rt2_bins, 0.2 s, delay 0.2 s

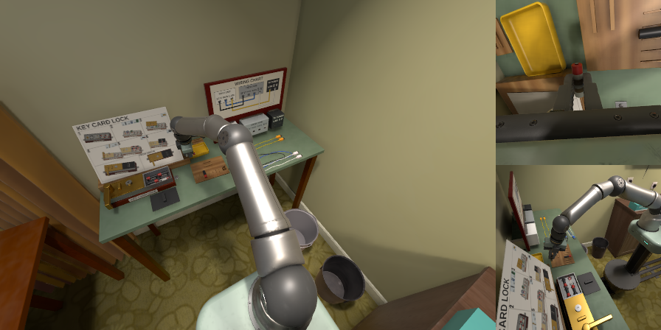R 787 41 867, 27 -6 -96, -95 15 -28, 12. Camera 4 112 1531, 62 -32 -72, -47 -88 0

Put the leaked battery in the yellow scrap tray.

0 146 115 117 126 114 120 254
